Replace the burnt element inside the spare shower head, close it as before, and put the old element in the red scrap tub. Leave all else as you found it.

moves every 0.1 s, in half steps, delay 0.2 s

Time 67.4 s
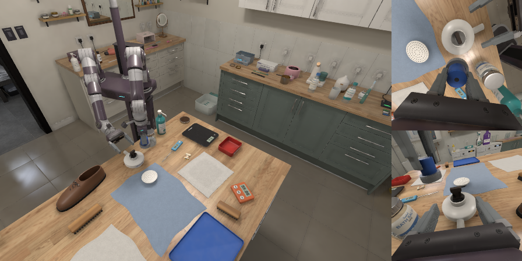C540 R404716462575531442439500421086e341647538 L433699460500600501484499599043e422596511

L534564518500610500500
L533564515498604499500
L531560514498594499500
L522552511498570499500
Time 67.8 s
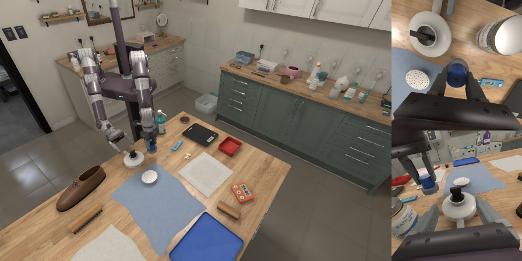C540 R403716462575531442439500421086e341647538 L441713463500600501561500579043e428603507

L513542506498540499500
L503530503498516499500
L499520504
L499510504500500500500
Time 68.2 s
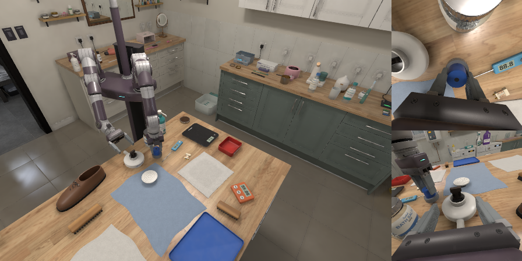C540 R404716462575531442439500421086e341647538 L446725464500600500592500539043e432611504

hold
hold
L497498501500500500519
hold
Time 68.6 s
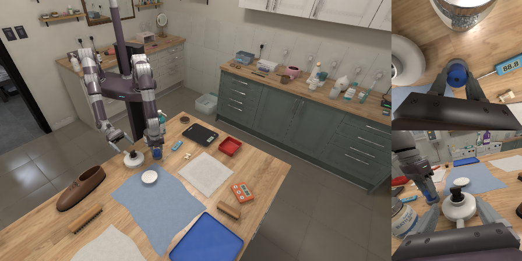C540 R403716462575531442439500421086e341647538 L446728465500600500593500537043e433614503

hold
hold
R499498502 L499494504
R505502497 L499482504
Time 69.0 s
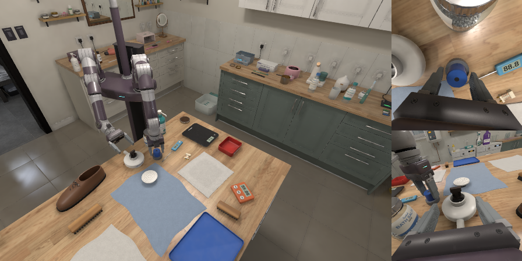C540 R404717462575531442439500421086e341647538 L446728465500600500593500537062e432614503

R513506492 L499468504498502499500
R522512484 L491446501495510503500
R531512476 L484426499491522508500
R533512475 L469414492481546513500
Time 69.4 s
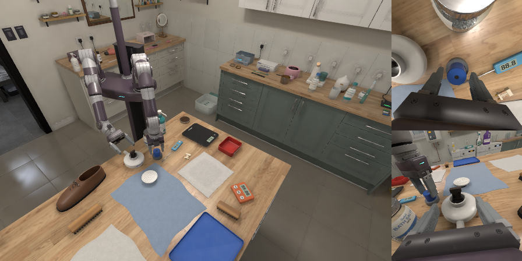C540 R405718461576531442439501421086e342648537 L446725465500600500593500536062e432611505

R530510478 L454412487470566515500
R525506483 L438428484461576515500
R519506487 L428448481456578513500
R513508492 L419476478451578509500
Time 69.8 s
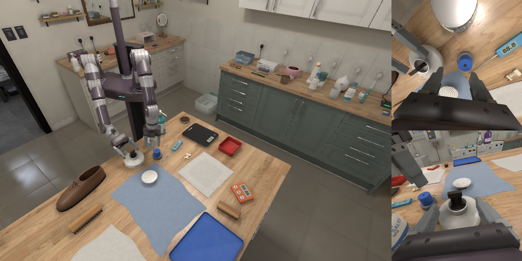C540 R412721455576531442439501421086e346655534 L440708463490599487599510505062e430598513

R505512497 L415498478450572505500
R500510500 L430506483458554501500
R499504502 L453504491470534501500
L478500497485518501500
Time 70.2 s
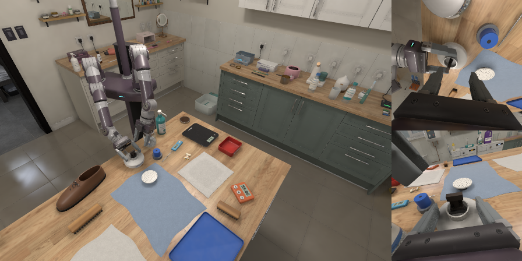C540 R415723453576531442439501421086e348659533 L424703458472590467585508448062e426597521

R499504504 L492498499
hold
hold
hold
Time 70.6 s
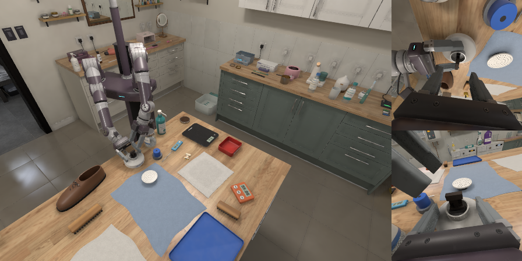C540 R416723453576530442439500421086e348660533 L418703457466585460576500435062e424600522

L496508499500498500468
L492518493
L487528487500496500500
L484534484
L484536484
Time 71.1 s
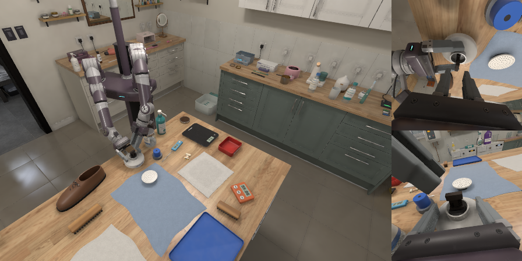C540 R416723453576530442439500421086e348660533 L417706456466585460576500435030e424602521

L485530487498498499500
L489522490
L493514496
L496506499
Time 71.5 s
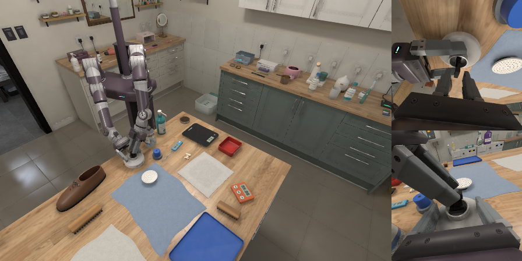C540 R416723453576530442439500421086e348660533 L413714452467585459578500437030e423609517

hold
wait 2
L499498502500500500470
hold
hold
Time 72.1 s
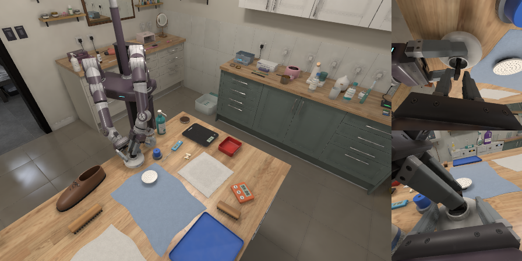C540 R416723453576530442439501421086e348660533 L413715451467585459578500437030e422611516

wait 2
L499496502
R499506504 L499494502
R499510504 L499490502
L499484504
R496512505501498503500 L497484501
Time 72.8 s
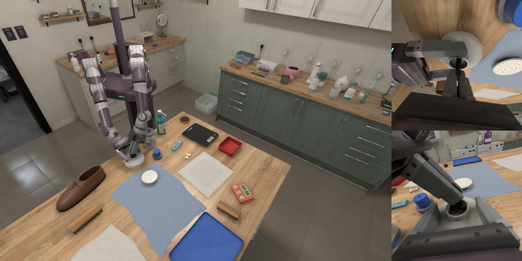C540 R416723453576530442439500421086e348660533 L413715451467585459578500437009e422611516

R496514505 L497476501
R496514505501500503500 L499464502
R496510505 L501454503501498503500
R496506505 L508448501503492505500
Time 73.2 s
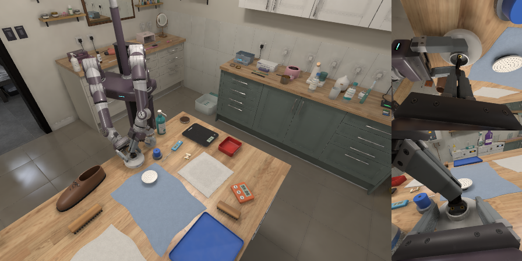C540 R416723452577529443440500420086e348661532 L413712451467585459578500437009e422608517

R496498505 L525458502508474513500
R496492505 L546480502517448526500
R493484508 L565496502521426538500
R488480511 L577506502525416546500
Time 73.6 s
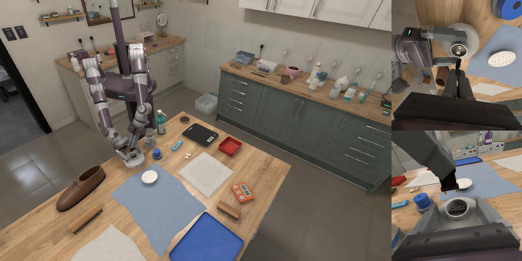C540 R416723453576530443440501420086e348660532 L416702451467584458583505445009e423601520

R479484518 L583508504526412549500
R471486524 L583510502526412550500
R466486527 L582510502527412553500
R463488528 L582510502527414553500
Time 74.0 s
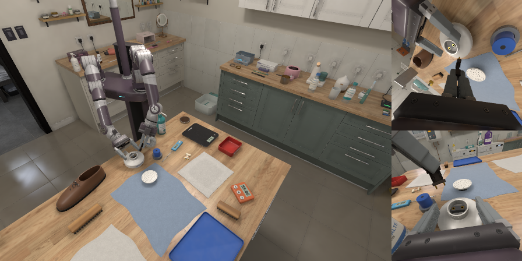C540 R413720455576531442439500420086e346655534 L432703451466581453592540503009e433602519

R466488527 L583510502526414555500
R466490527 L583510502526414557500
R472490522 L581512503527416559500
R480492515 L577514502526418561500
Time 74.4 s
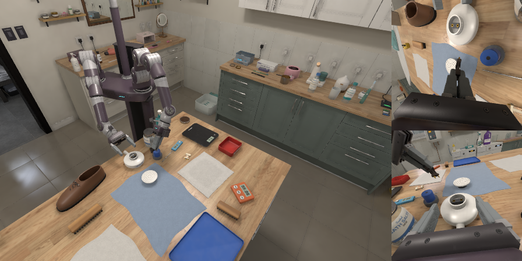C540 R406718460576531442439500420086e343649537 L450706451466578447547563562009e445606518

R491496510 L571524502526418563500
L561538501526420563500
L550550502526422563500
R497498501 L546556500525422565500
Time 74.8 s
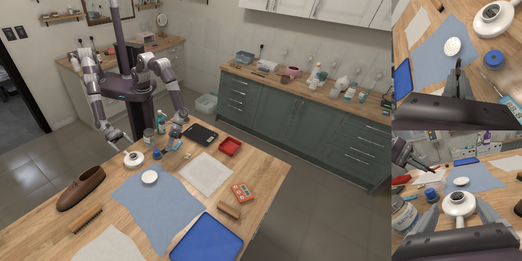C540 R402717463576531442439500420086e340646538 L467710452466573441473552581009e456613518

L537556502521434557500
L528556503515450543500
L516550503510470527500
L506542502
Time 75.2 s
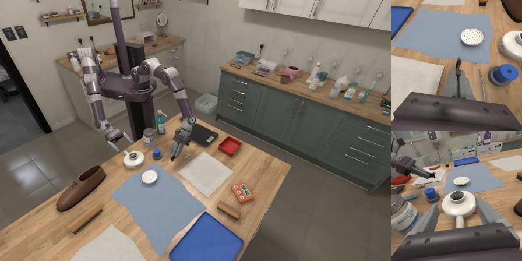C540 R402717463576531443440500420086e340646538 L477722452467569436418512556009e465626517

L497532501
L496518501
L497506501
hold
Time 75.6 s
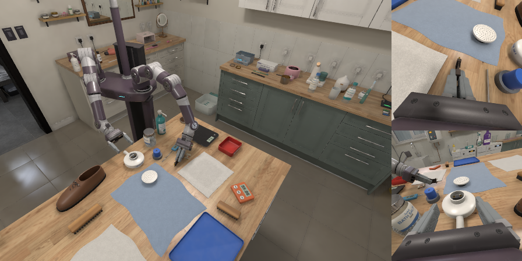C540 R402717463576531443440500420086e340646538 L479732452467568435410499544009e468635516

L499498504
hold
hold
R499498504500500500464 L497498501500498500540
L497498501500498500540
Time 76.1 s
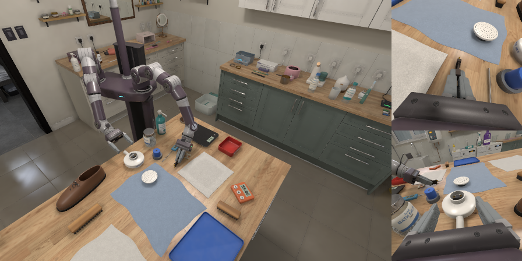C540 R402717463576531443440500420086e340646538 L479733452467568435410500544009e468636516

L497496501500500500521
L499496504
R490494497501500503500 L501492504
R478490489503500503500 L502482507
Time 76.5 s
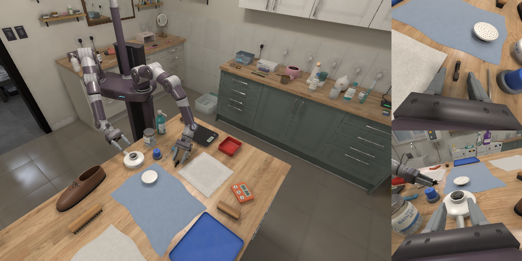C540 R402717464576531443440500420050e340646538 L479733451468568435410500544050e468636516

R459482476506500508500 L503462511
R438476463510500514500 L503444518
R421470453511502516500 L507438523498498499500
R416468449513502517500 L516442528
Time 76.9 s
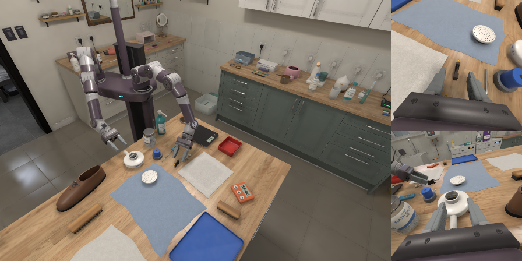C540 R396715459574536444440500420050e338643537 L480728453468568434410500544050e468633517

R416468447513500517500 L528460537497494501500
R416468447513500519500 L544484546495490503500
R418468450513502519500 L549502550494488504500
R419468452513502517500 L546508545495490503500
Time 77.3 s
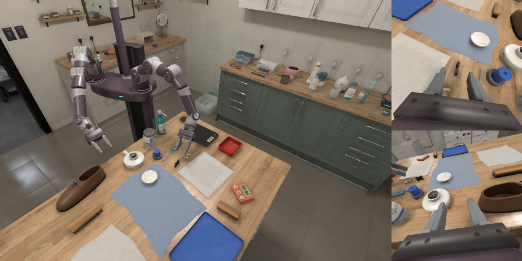C540 R378708448569550448439501421050e330633530 L485718460470567432408500540050e469623522

R429472460511502516500 L531506533497492501500
R448482472509502511500 L515502518
R470488484504500506500 L506500508498498499500
R487494496501500503500
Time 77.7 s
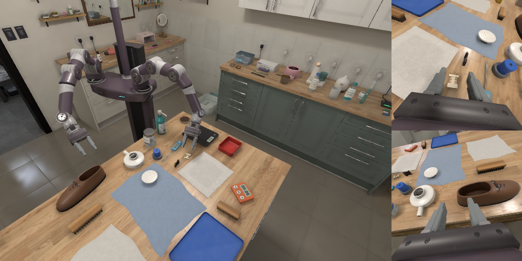C540 R362702438561563452438500421050e323626523 L493719467474565428406500534050e474625529

hold
hold
L497496501
hold
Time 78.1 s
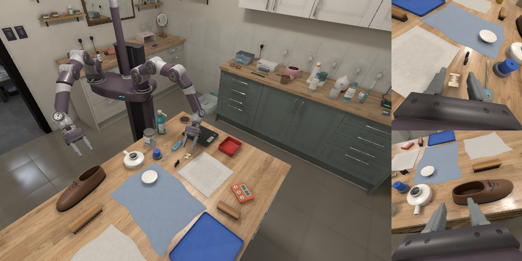C540 R360702436560564453438500421050e321626521 L494720468474564428406500533050e474626530

hold
L499510502500500500497
L499524502
L497542501
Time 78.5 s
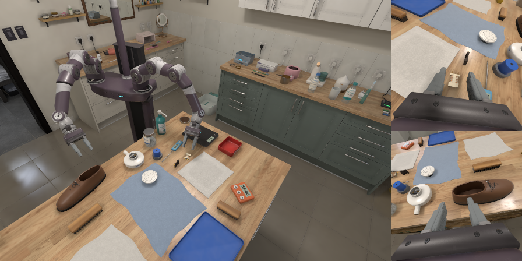C540 R360702436560564453438500421050e321626521 L494720468474564428406500533050e474625530

L497552501
L497550503
L499540504500500500500
L499524502
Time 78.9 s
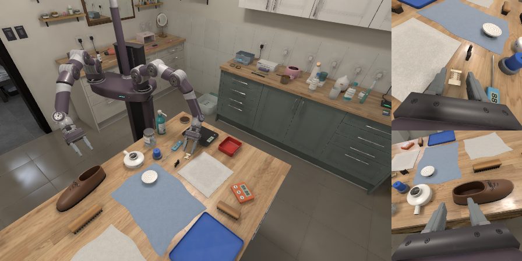C540 R360702436560564453438500421050e321626521 L494730467474564428406500534047e476633529

L499512502
L499504504501500498500
hold
hold
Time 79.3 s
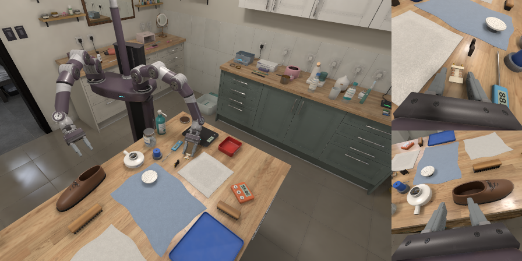C540 R360702436560564453438500421050e321626521 L494735467474564428406500534047e476639529

hold
L499500504500500500460
L499500504500500500460
L499500504502500501460
R499498502 L497500501503500499490
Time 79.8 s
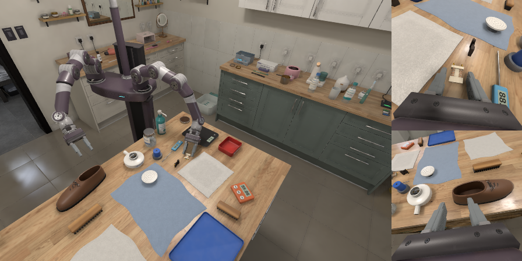C540 R360702436560564453438500421050e321626521 L494735467474564428406500534043e476639529

L497494501501500498490
L497480501500500500490
L497458501
L495438503
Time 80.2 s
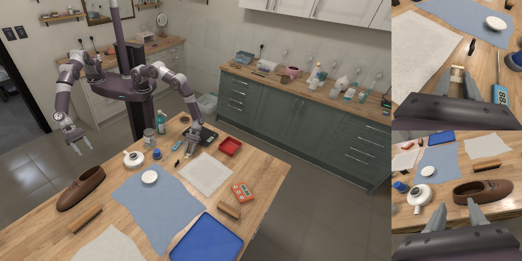C540 R360702436560564453438500421050e321626521 L494735468474564428406500534031e476639529

L485426499499506491500
L470424496500512475500
L448430491499520458500
L427434486500530441500
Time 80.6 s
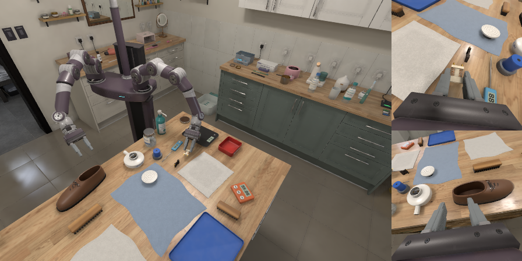C540 R360702436560564453438500421050e321626521 L493723467475565428406502535031e474628529

L416438487505536432500
L411438488508538431500
L408444486510540432500
L402454485514542433500
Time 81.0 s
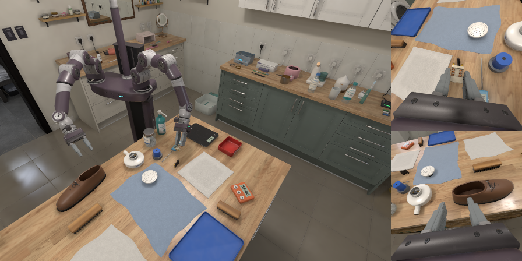C540 R360702436560564453438500421050e321626521 L479709464489573433423537552031e458607527

L394468482517542436500
L386482482519544437500
L381490484522544438500
L380496488526544439500
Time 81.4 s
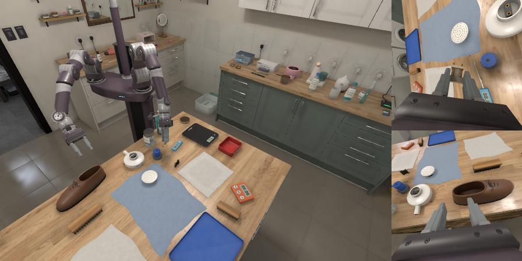C540 R360702436560564453438500421050e321626521 L459700461509580440467559574031e432597530

Re500504500 L388504488529544442500e433520493
L401512488531542443500
L408518485533542444500
L414522486535542446500
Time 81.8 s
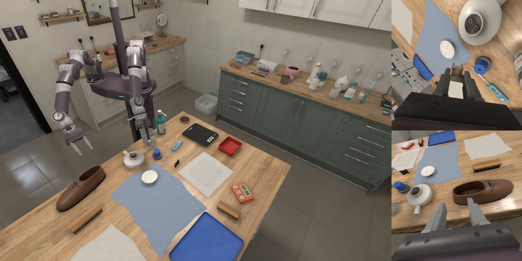C540 R360701437560564453438500421050e322626521 L434699457528582450519547586031e413604536

L427524491531536456500
L447530495523524470500
L468532500514514482500
L489524501
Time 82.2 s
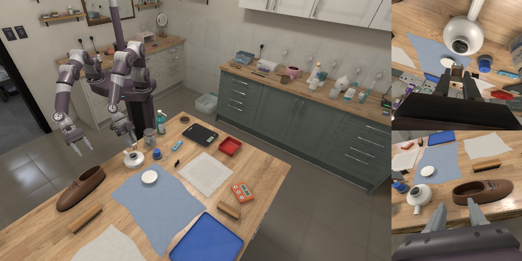C540 R360702436560564453438500421050e322626522 L416703453547578458556510582031e400607524

L499514502
L501506503
hold
hold
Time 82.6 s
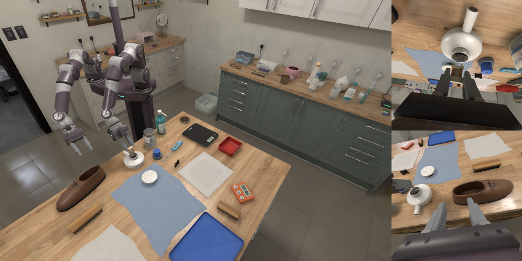C540 R360702436560564453438500421050e322626522 L412709453551577461562500579031e396612520

hold
hold
L501502504500502500500
L503506505501504503500
L503512505
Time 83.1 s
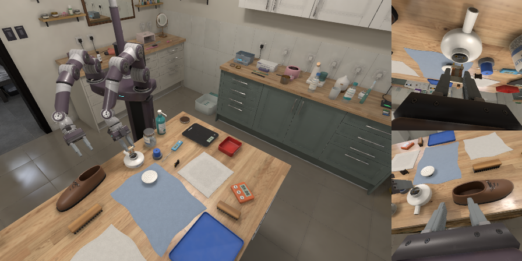C540 R360702436560564453438500421050e322626522 L412709453550577460562500579031e396612520

L502514507499502502500
L501512504499502502500
L499506502
hold
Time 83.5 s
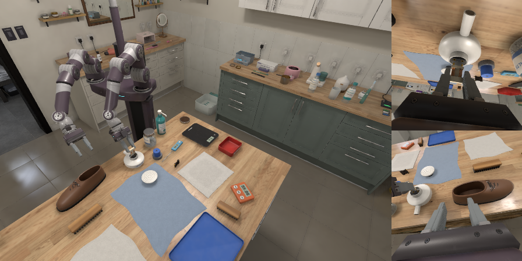C540 R360702436560564453438500421050e322626522 L413712454548578460564501577031e397613520

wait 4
L499500502
L501502503
L501504503
L499508502
